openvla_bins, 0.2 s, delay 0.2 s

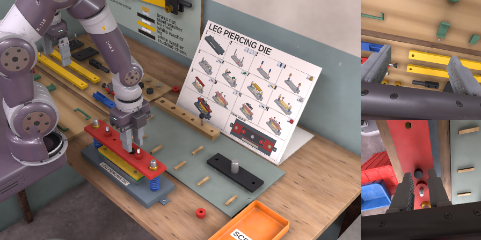R -126 61 1251, 0 79 61, 71 -43 56, 26. L -402 -210 1550, 1 79 62, -71 -43 56, 94. Base. Camera 934, 0 -79 -61

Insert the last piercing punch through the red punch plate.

153 109 149 128 128 128 72 128 128 128 128 128 128 255 128 128 128
